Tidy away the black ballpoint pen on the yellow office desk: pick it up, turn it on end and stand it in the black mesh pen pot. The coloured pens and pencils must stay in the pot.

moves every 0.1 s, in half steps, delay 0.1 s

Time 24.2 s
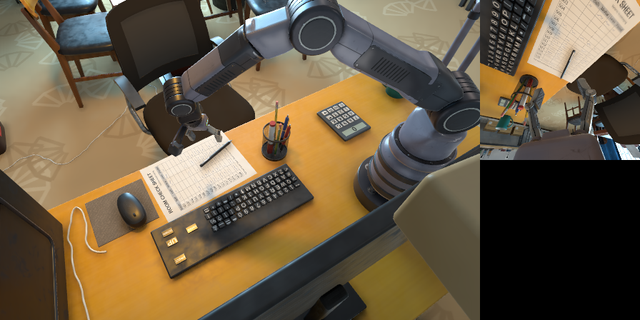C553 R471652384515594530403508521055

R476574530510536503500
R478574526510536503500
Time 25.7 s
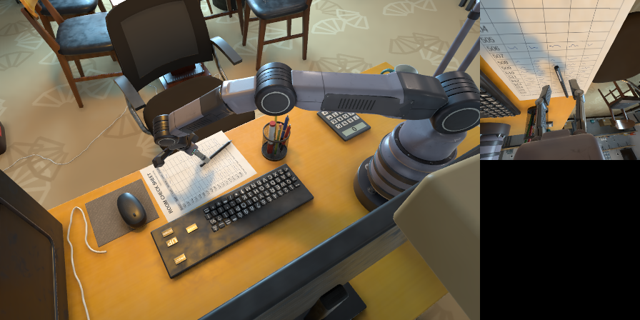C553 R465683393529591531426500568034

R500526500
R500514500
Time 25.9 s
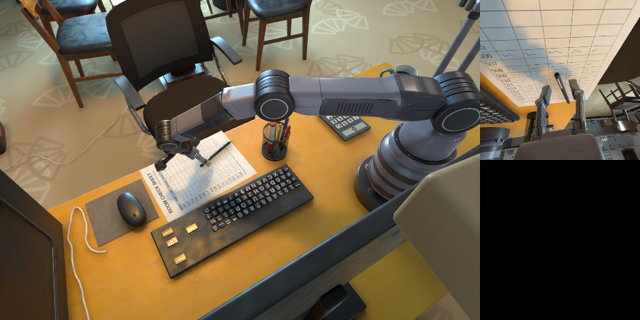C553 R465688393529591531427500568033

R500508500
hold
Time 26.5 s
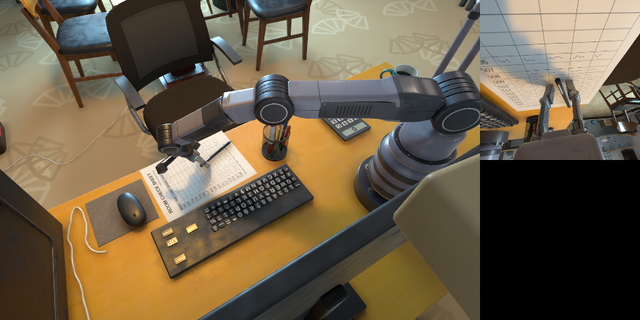C553 R465690393528591531426499568021

hold
hold
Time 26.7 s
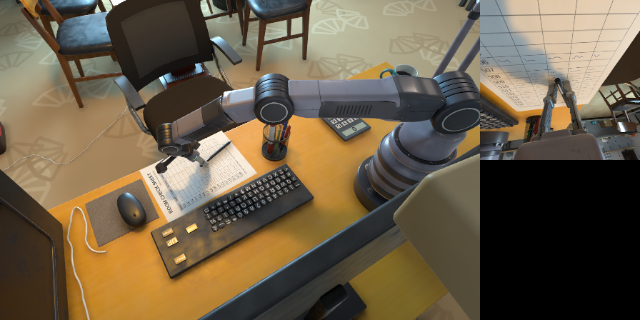C553 R465690393528591531426499568009

hold
hold
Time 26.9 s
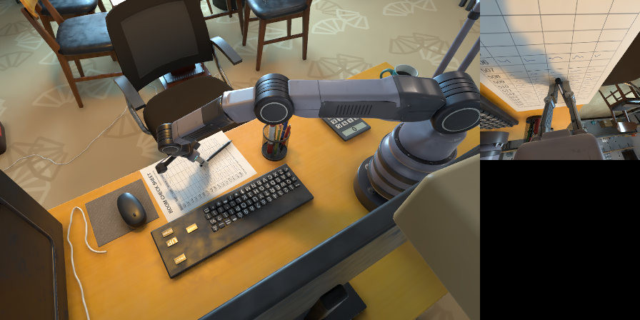C553 R465690393528591531426499568009

hold
R502476500496500498500
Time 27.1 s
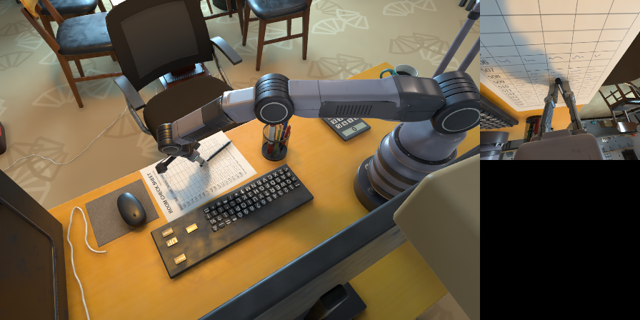C553 R465690393528591531426499568008

R502448502492498497500
R506420504486494495500
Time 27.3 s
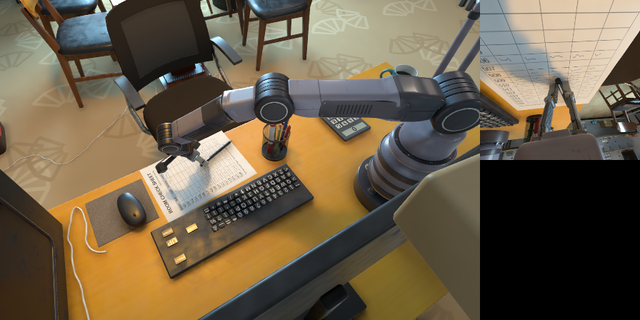C553 R465688393529591530426501568008

R512404505481492492500
R517400507473490490500
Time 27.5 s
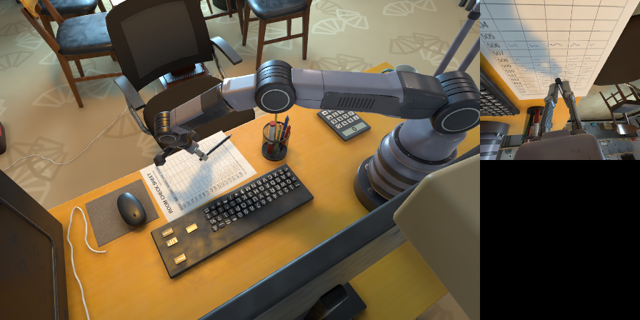C553 R466677394530592525424507565008

R521404510467488489500
R525410512467488491500
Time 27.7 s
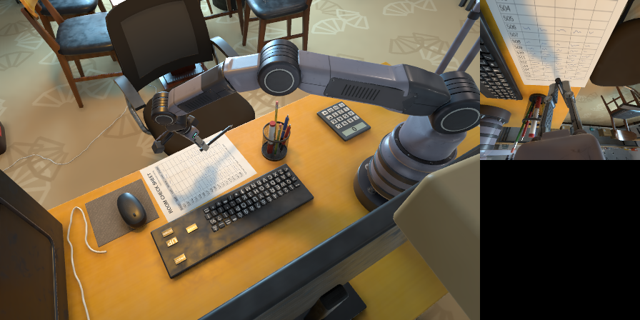C553 R467669394531593519423514562008

R529416512466488493500
R533422515464488495500
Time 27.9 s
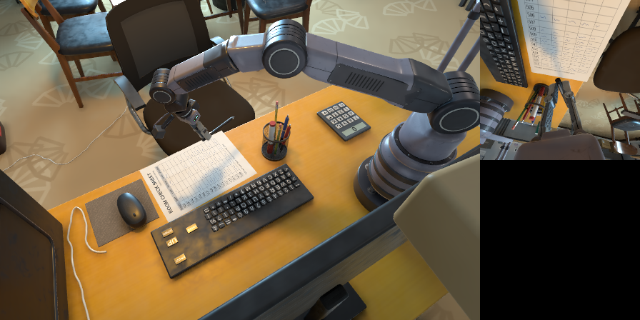C553 R470658396534594508420524556008

R533426515464488497500
R535432515464488499500
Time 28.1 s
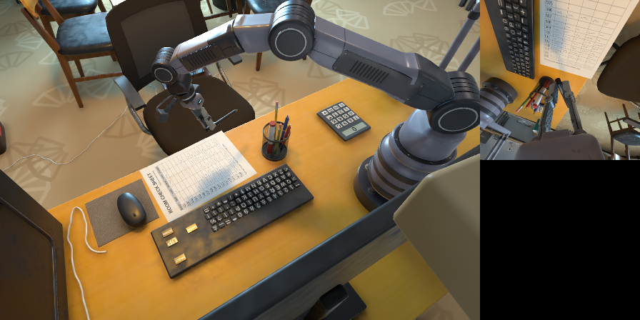C553 R474650397535594497418532548008

R537438515464488499500
R537442517464488501500
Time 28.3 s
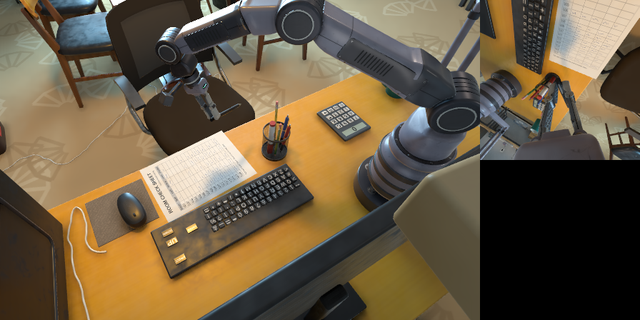C553 R478642399536592486416538539008

R537446517464490503500
R537452517465492505500
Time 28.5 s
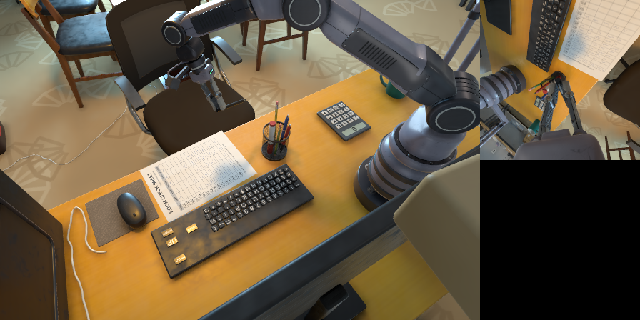C553 R482636401536590475415543530008

R537456517465492507500
R539460517463492509500
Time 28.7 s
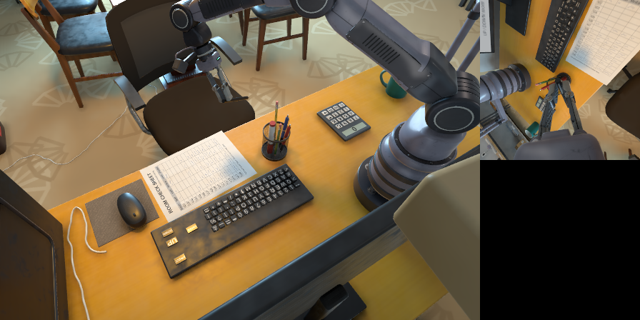C553 R486630402535587465413544521008

R539464517463492509500
R537470517465494511500
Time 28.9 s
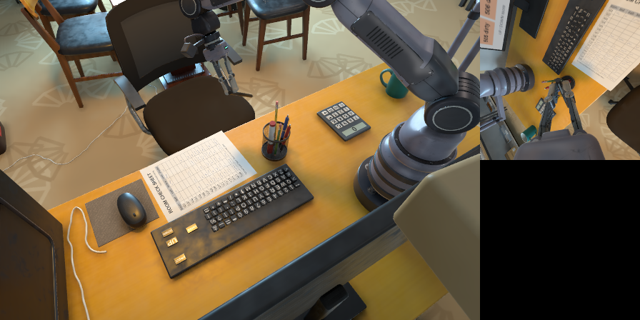C553 R490626404533582454411543512008

R535474517465496511500
R535476517465496513500
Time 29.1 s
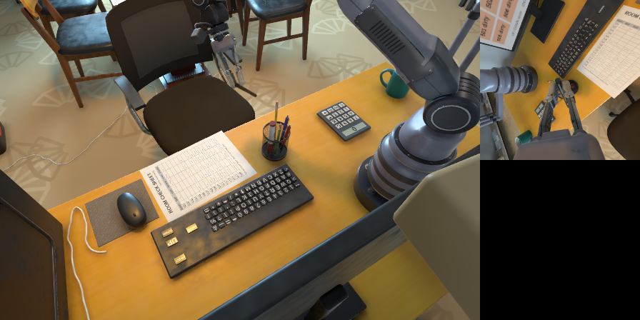C553 R494622406531577444409540504008

R535478515467498513500
R533482515467500513500
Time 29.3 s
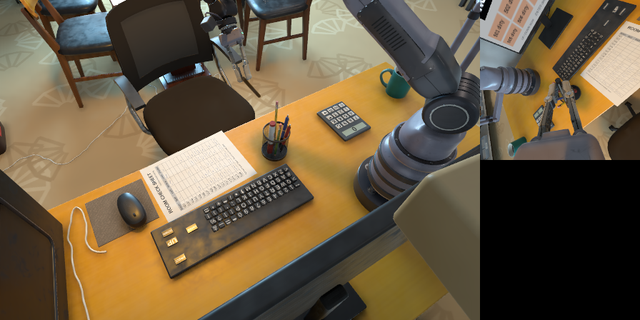C553 R498619408528570434407536498008

R533486515467500515500
R529490512467500517500
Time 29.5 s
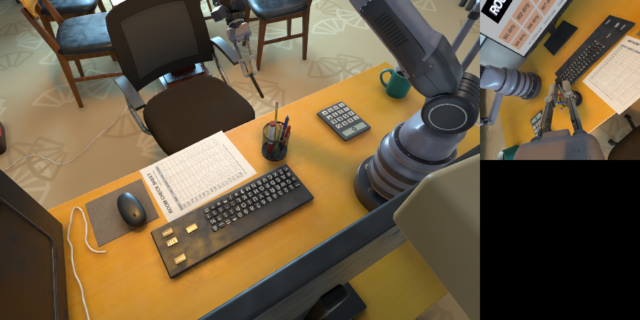C553 R502617409525563426405530493008

R523494510467502517500
R517496509473502514500
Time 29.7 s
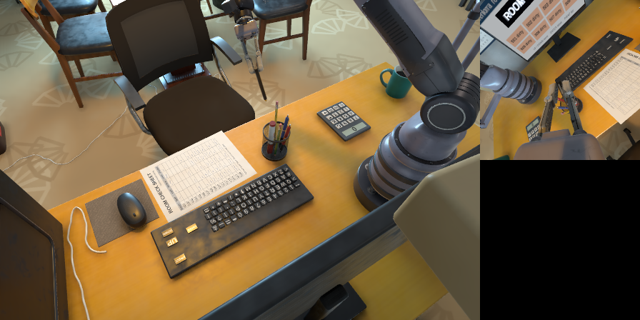C553 R505616411521554419403522490008

R513498507479502510500
R508500503489500507500
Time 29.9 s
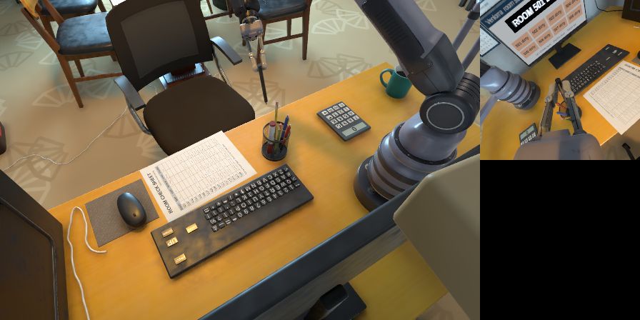C553 R507616412517546413402515489008

R502500500
R500500500500500500500
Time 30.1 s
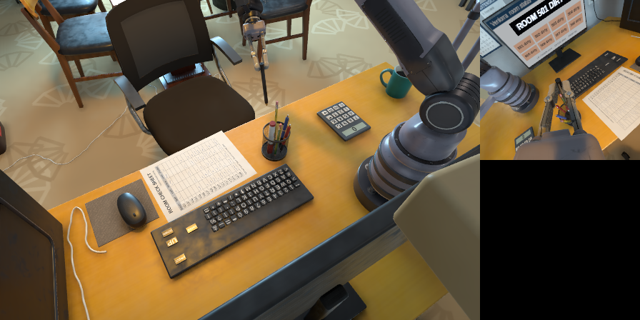C553 R508616412516542411401512488008

hold
R500506500
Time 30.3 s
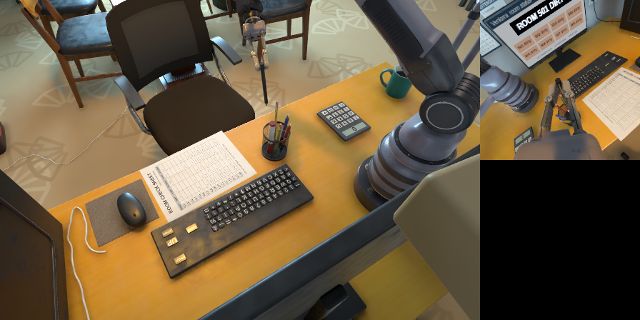C553 R508616412516542411401512488008

R504530498
R508558497
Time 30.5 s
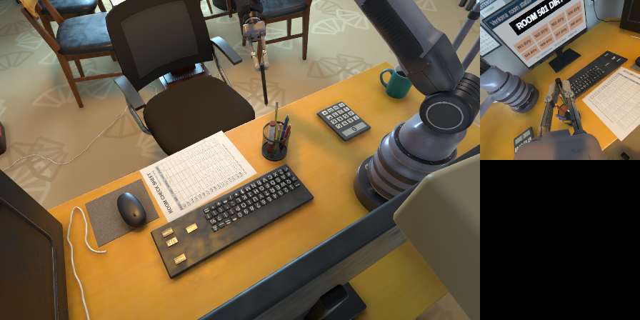C553 R508617412516542411401512488008

R512584499
R514602501
